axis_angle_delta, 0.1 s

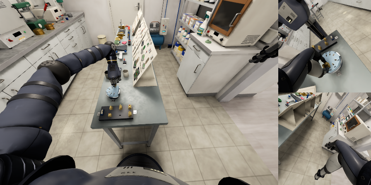R 417 -375 349, 0 0 -100, 100 0 0, 96, tips 15 -12 123, 21 106 124, 4 106 125, -13 107 122, -28 104 102. L 556 224 82, 0 0 -100, 96 28 0, 5, tips 15 -33 124, 16 -60 125, 7 -45 63, -10 -42 56, -22 -42 51. Base. Head 6 50. Camera 127 8 528, 64 7 -77, 10 -99 0

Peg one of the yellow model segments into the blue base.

right position: 0.0 0.0 0.0; thumb: 0.0 0.0 0.0
left position: 0.0 0.0 -0.7; gripper: 0.0; thumb: 0.1 -1.2 -0.4; index: 0.2 1.1 -0.4; middle: 0.0 0.0 0.0; ring: 0.0 0.0 0.0; little: 0.1 0.1 0.0
base: 0.0 0.0 0.0
head: -0.1 -0.1
